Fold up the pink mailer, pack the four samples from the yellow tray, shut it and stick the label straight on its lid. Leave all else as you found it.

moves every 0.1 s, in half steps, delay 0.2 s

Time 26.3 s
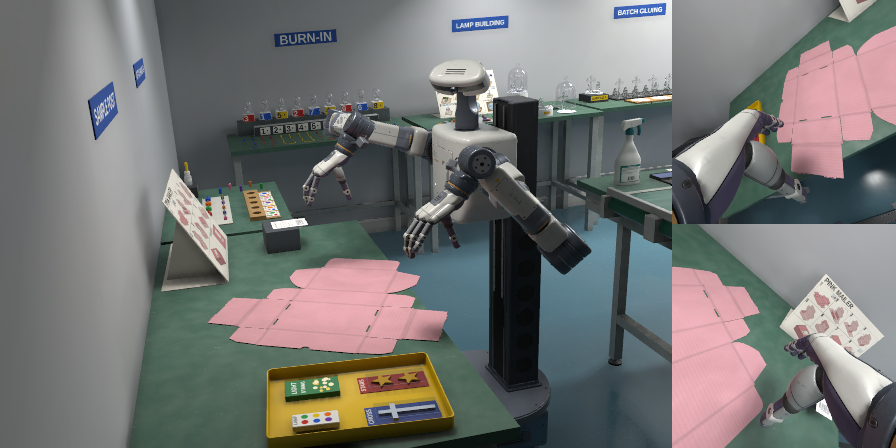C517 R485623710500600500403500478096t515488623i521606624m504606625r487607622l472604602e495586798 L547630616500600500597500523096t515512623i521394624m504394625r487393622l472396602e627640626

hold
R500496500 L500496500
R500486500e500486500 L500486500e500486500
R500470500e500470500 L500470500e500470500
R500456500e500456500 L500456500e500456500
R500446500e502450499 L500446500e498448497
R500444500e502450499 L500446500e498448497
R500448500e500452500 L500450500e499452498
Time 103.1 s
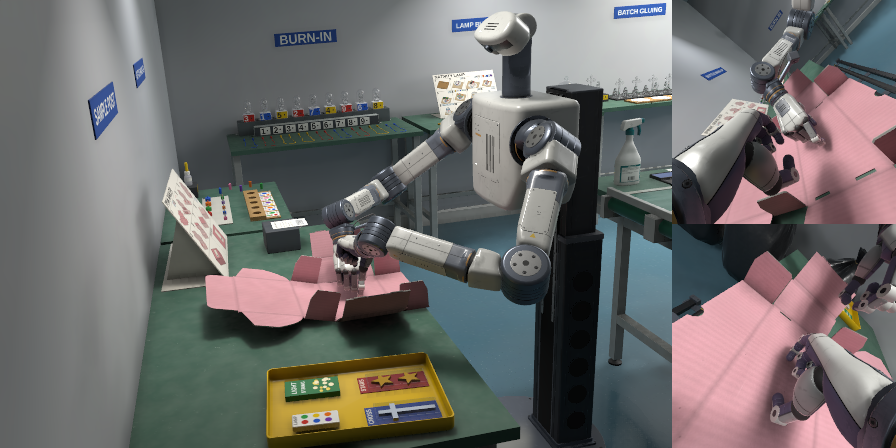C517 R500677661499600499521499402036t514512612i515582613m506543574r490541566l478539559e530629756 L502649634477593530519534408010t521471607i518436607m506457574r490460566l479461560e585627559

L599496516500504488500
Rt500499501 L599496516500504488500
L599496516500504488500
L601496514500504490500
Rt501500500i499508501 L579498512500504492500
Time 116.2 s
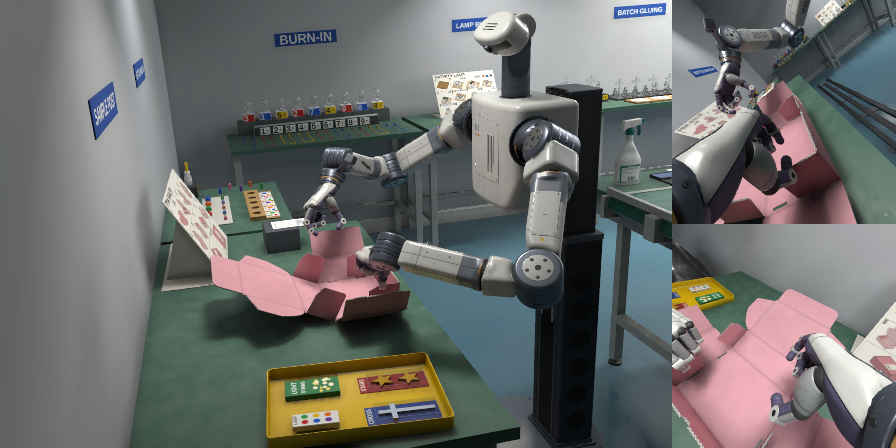C517 R483637677522589460413500451037t515511612i515583613m506543574r490541566l478539559e534622775 L514657636492592538520539410010t518471606i518436607m506457574r490460566l479461560e592629559

R472498519487534483500
R472498519487534483500
R472500519487534483500
R472498519485534483500
R472498517485534483500
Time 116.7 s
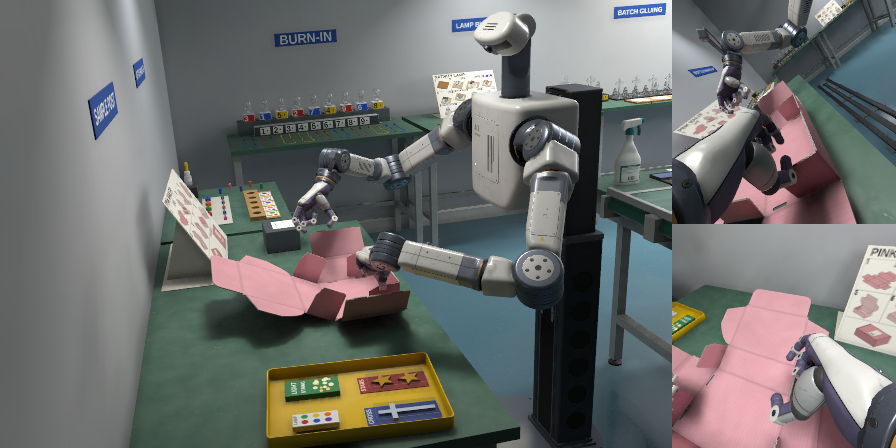C517 R476636681521580444403509477037t515511612i515583613m506543574r490541566l478539559e537624776 L514657636492592538520539410010t517471605i518436607m506457574r490460566l479461560e592629559

R479498512490524488500
Lt501503501
hold
hold
Lt500503501
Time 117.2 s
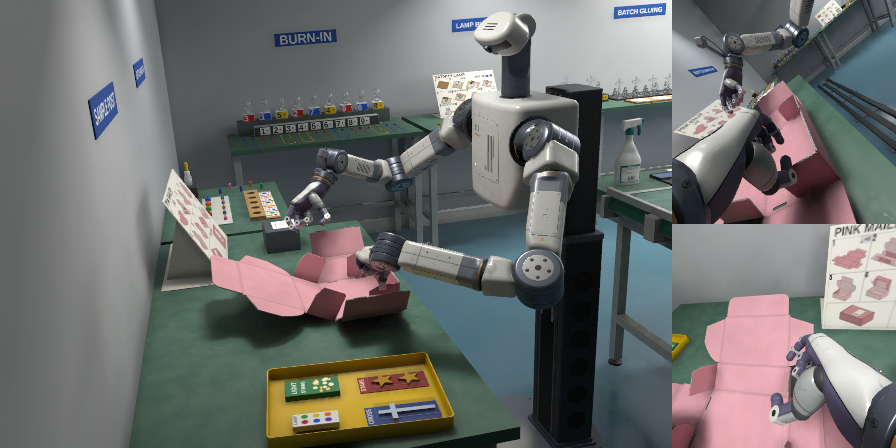C517 R471636684517573434402518495037t515511612i515583613m506543574r490541566l478539559e539625777 L514657636492592538520539410010t517471605i518436607m506457574r490460566l479461560e592629559

hold
R502500500 Lt500503501
Lt500503501
Lt500504502
hold
hold
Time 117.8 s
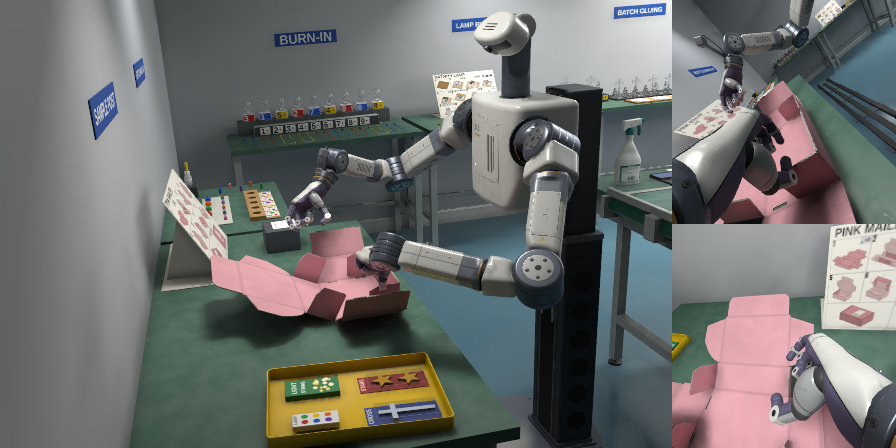C517 R472636684516573434402517495037t515511612i515583613m506543574r490541566l478539559e539625777 L514657636492592538520539410011t517472604i518436607m506457574r490460566l479461560e592629559

hold
Rt500495503i500506501m499501504r500499501
Rt501481507i501519501m498513524r500501515l501499505 Lt501503501
Rt501466503i504535498m497546540r497525542l499507530
Rt500461492i506535494m498577529r497567544l494541545 Lt501504501
Rt499472487i505523493m500572506r496580522l489578523
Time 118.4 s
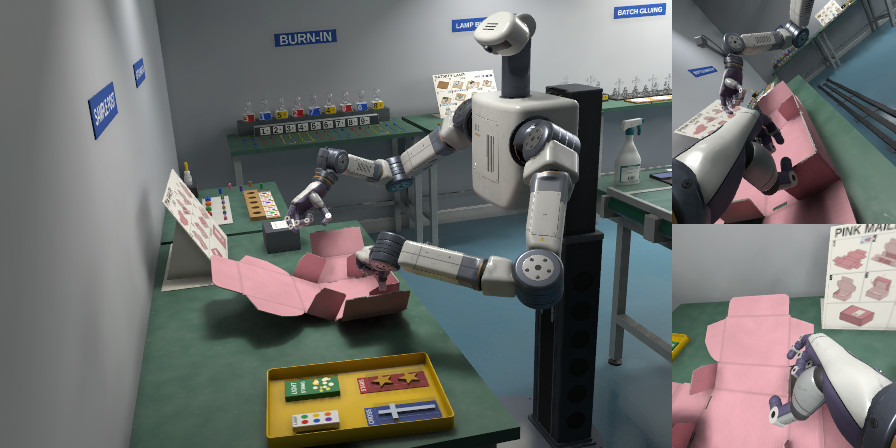C517 R472636684517573434402517495059t516499618i515596615m505549591r490540576l479538564e539625777 L514657636492592538520539410012t517473605i518436607m506457574r490460566l479461560e592629559

Ri503513494m501543492r501563496l490574495
Ri501506497l497544478
Rt500499499r501512493l501515486 Lt501503502
Rr500504497l501506493
Lt501504502
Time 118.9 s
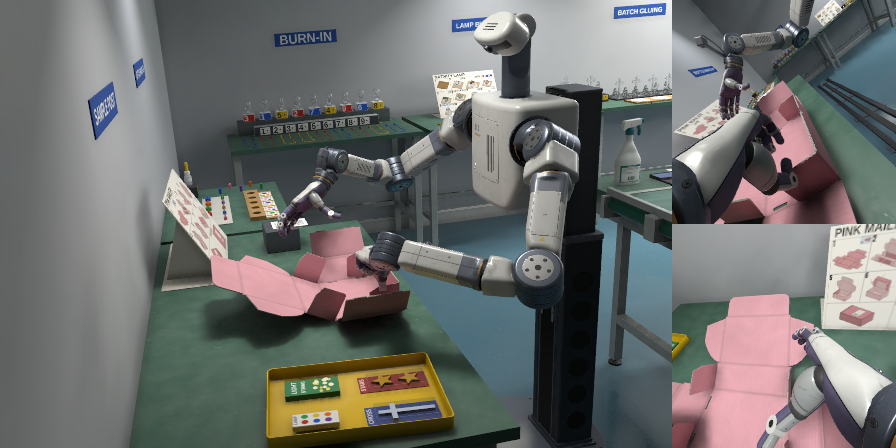C517 R472636684517573434402517495096t515464606i521629607m504630609r487627607l468620590e539625777 L514657636492592538520539410014t517475604i518436607m506457574r490460566l479461560e592629559

Rt500503503i500495504m500495504r500495504l502497504
R498510500t500511509i500488510m500488510r500488510l503490511
R498520500t500512509m500488509l503490511
R500530498t500509507i500489509m500488509r500489509l501489510
R500530498t500506504i500489507m500489507r500489507l500494505 Lt501504501
